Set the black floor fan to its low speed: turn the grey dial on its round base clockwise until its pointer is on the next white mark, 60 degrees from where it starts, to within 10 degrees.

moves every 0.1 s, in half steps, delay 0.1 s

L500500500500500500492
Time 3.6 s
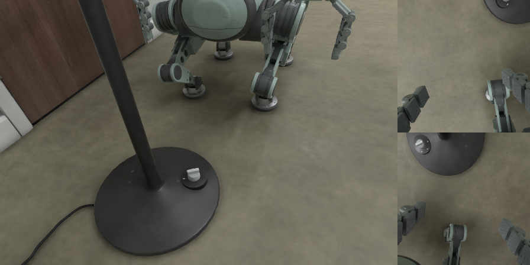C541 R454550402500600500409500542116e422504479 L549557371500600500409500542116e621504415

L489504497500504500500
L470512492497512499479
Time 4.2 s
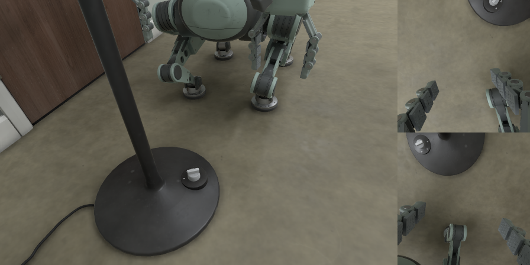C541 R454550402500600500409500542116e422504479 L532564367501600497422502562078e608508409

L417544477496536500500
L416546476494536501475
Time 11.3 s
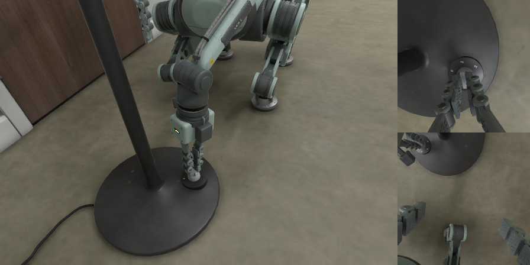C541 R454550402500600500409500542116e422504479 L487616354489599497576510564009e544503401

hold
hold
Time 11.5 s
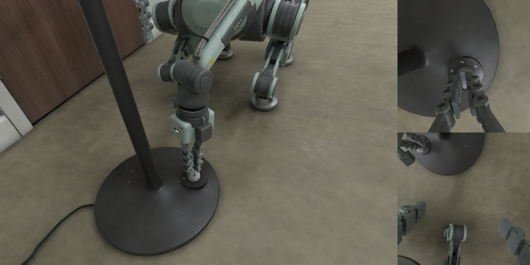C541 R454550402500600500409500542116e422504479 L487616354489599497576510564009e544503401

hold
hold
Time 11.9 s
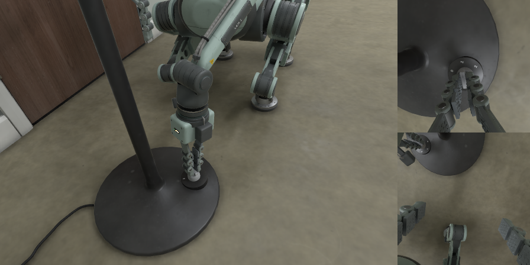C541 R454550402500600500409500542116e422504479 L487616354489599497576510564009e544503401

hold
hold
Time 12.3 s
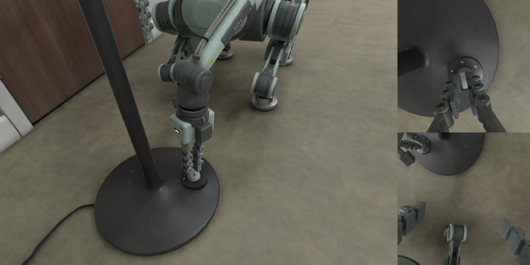C541 R454550402500600500409500542116e422504479 L487616354489599497576510564023e544503401

L500500500500500500513
L500484500
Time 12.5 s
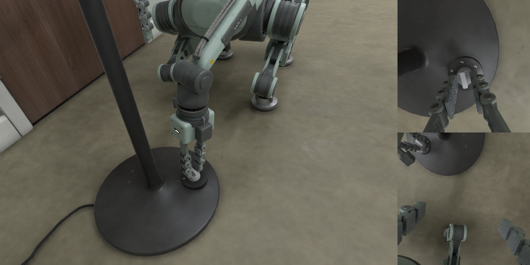C541 R454550402500600500409500542116e422504479 L487615354489599497576510564034e544503401

L502462499500500500527
L507442500e581510475
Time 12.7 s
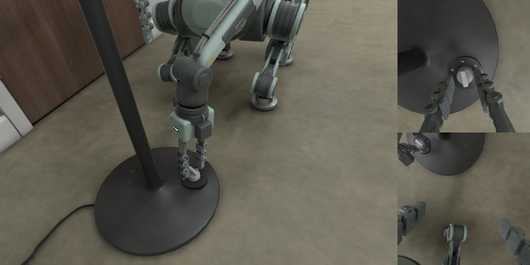C541 R454550402500600500409500542116e422504479 L488610354489599497576510564046e551505400

L513428502501500502538
L523418507
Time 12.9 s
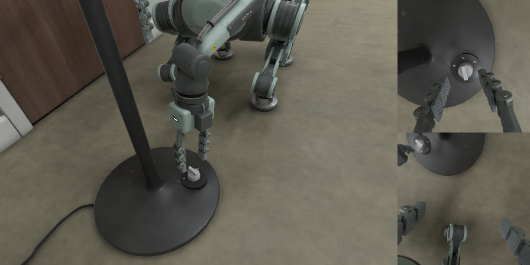C541 R454550402500600500409500542116e422504479 L489604354489599497576511564065e560506397

L530414508500500500516
L535418507
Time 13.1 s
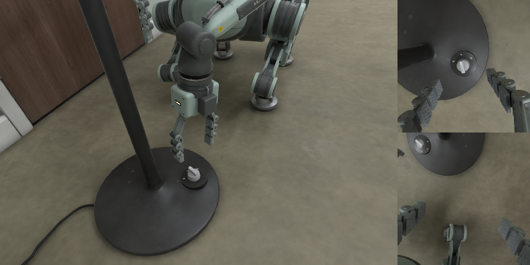C541 R454550402500600500409500542116e422504479 L492594355488599496576511564081e570506395

L536430509
L533446508
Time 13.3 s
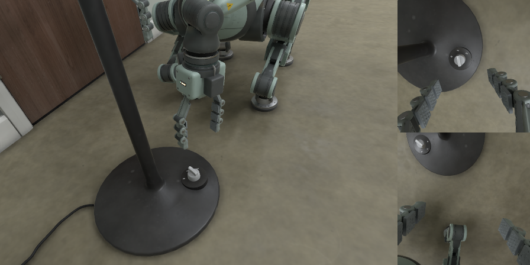C541 R454550402500600500409500542116e422504479 L496586356488599496576512564081e578505393

L524460505
L513478502
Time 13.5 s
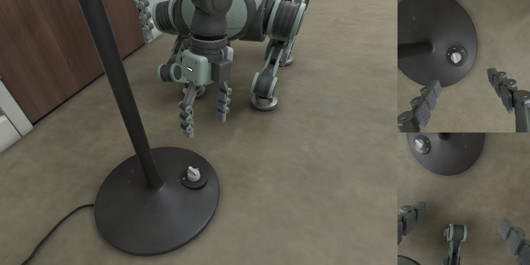C541 R454550402500600500409500542116e422504479 L499582356488599496576511564081e582504393

L504492500
hold
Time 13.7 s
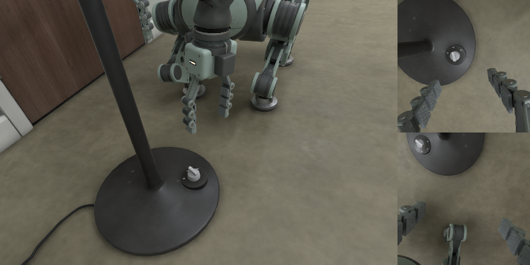C541 R454550402500600500409500542116e422504479 L500581356488599497576511564081e583503393

hold
hold
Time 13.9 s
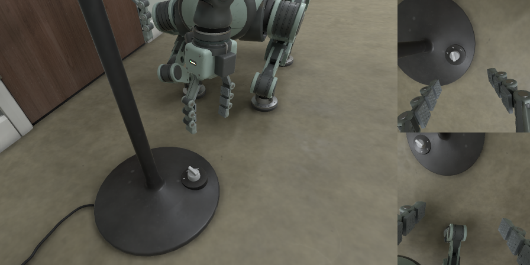C541 R454550402500600500409500542116e422504479 L500581356488599497576511564081e583503393

hold
hold
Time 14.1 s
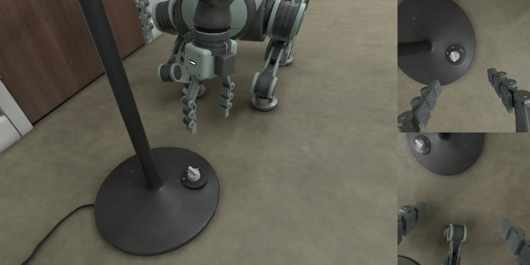C541 R454550402500600500409500542116e422504479 L500581356489599497576511564081e583503393

hold
hold
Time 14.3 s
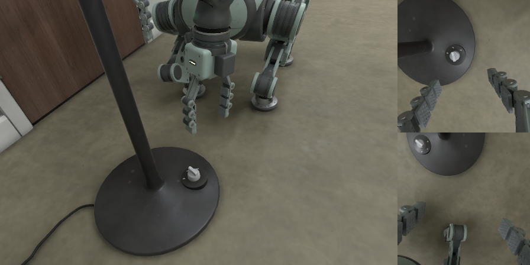C541 R454550402500600500409500542116e422504479 L500581356489599497576511564081e583503393

hold
hold
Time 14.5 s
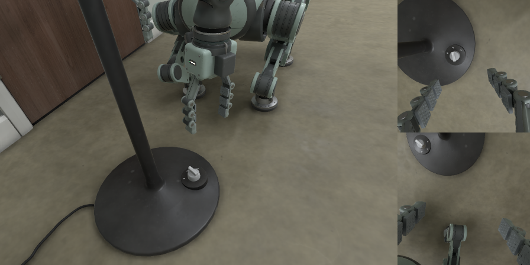C541 R454550402500600500409500542116e422504479 L500581356489599497576511564081e583503393

hold
hold
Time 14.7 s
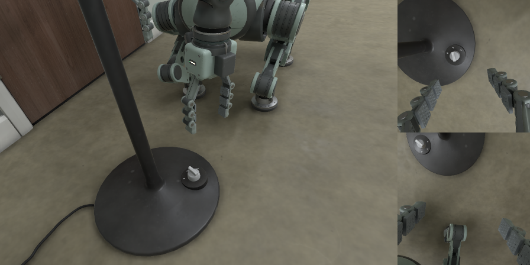C541 R454550402500600500409500542116e422504479 L500581356489599497576511564081e583503393

hold
hold
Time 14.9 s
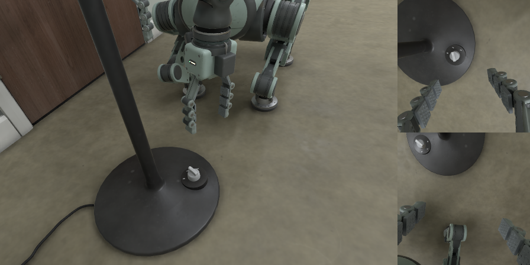C541 R454550402500600500409500542116e422504479 L500581356489599497576511564081e583503393

hold
hold
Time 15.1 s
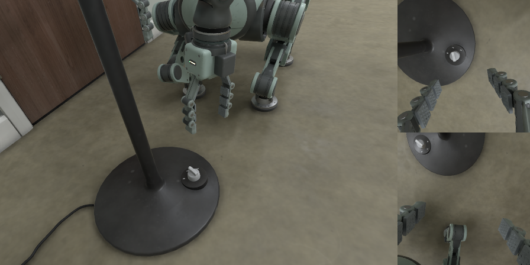C541 R454550402500600500409500542116e422504479 L500581356489599497576511564081e583503393

hold
hold
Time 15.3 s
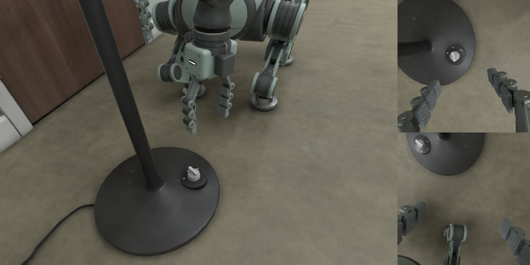C541 R454550402500600500409500542116e422504479 L500581356489599497576511564081e583503393

hold
hold
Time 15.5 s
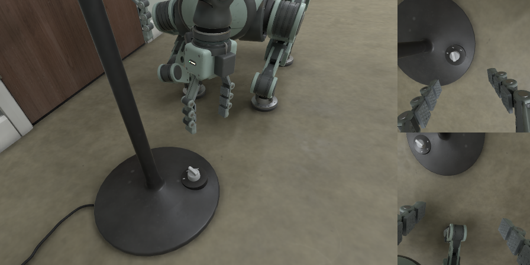C541 R454550402500600500409500542116e422504479 L500581356489599497576511564081e583503393

hold
hold
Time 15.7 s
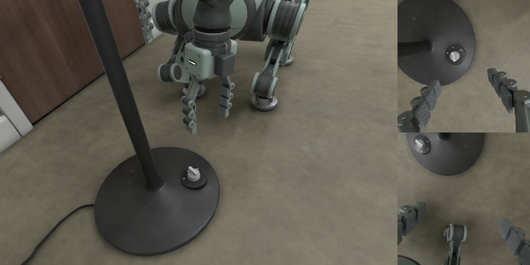C541 R454550402500600500409500542116e422504479 L500581356489599497576511564081e583503393

hold
hold
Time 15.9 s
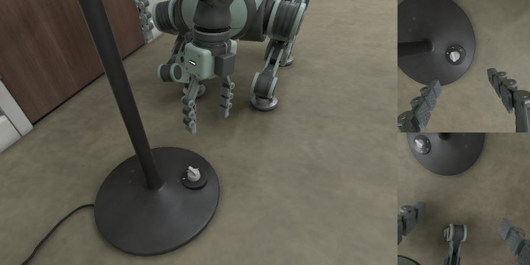C541 R454550402500600500409500542116e422504479 L500581356489599497576511564081e583503393

hold
hold
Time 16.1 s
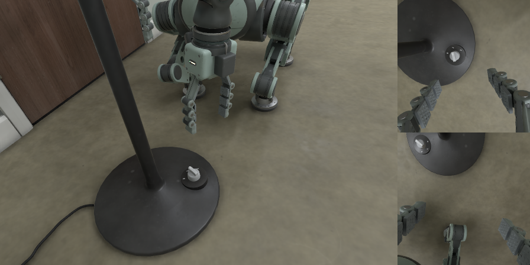C541 R454550402500600500409500542116e422504479 L500581356489599497576511564081e583503393

hold
hold
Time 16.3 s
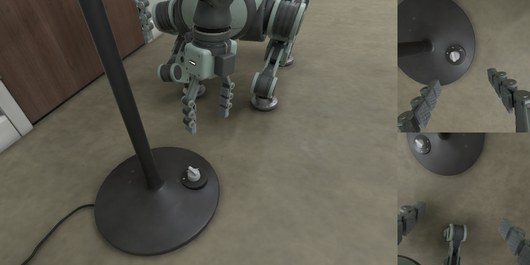C541 R454550402500600500409500542116e422504479 L500581356489599497576511564081e583503393

done
